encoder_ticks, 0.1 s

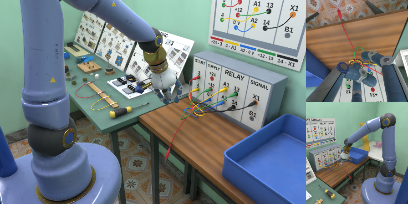R joints -28 5 -23 124 -4 33 -38, 476 25 145, 31 -4 -95, 66 73 18, 29, tips 0 29 102, 17 10 146, -17 9 147. Torso joints 468. Base. Camera -34 -523 582, 53 68 -50, 78 -62 -2
1728,2109,1786,3463,2002,2421,1619,29,0,29,102,17,10,146,-17,9,147,468,0,0,2048

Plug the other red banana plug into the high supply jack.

1719,2093,1768,3507,2001,2405,1813,29,0,29,102,17,10,146,-17,9,147,468,0,0,2048
